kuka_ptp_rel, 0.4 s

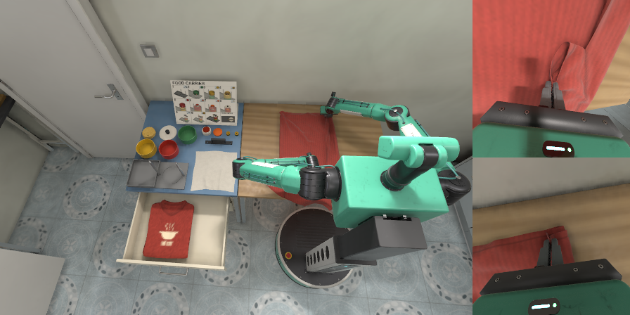R joints 78 -4 -124 45 82 -51 62, 761 1 205, 35 -9 -93, -2 -100 9, 4. L joints 34 49 -85 130 40 -65 81, 294 106 204, 0 -34 -94, 0 -94 34, 3. Torso joints 746. Base. Camera -300 485 1625, 45 7 -89, 6 -100 -5

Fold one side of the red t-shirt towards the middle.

R: PTP_REL {A1 0.20, A2 0.24, A3 -0.05, A4 0.56, A5 -0.15, A6 -0.01, A7 0.33}
R: GRIP(5.2)
L: PTP_REL {A1 -0.01, A2 -0.33, A3 0.01, A4 -0.03, A5 -0.11, A6 -0.24, A7 0.19}
L: GRIP(0.8)
